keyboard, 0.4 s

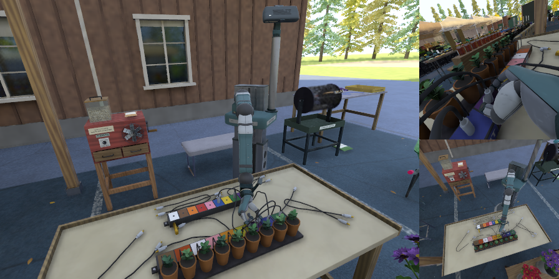R 171 669 674, 49 53 -69, -81 0 -58, 1, tips 20 35 105, 18 56 110, 7 45 62. Base. Camera 712, -2 37 93, 100 5 0

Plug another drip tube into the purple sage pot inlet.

> a1 r3 x1 thumb 0 -21 13 index -6 23 19
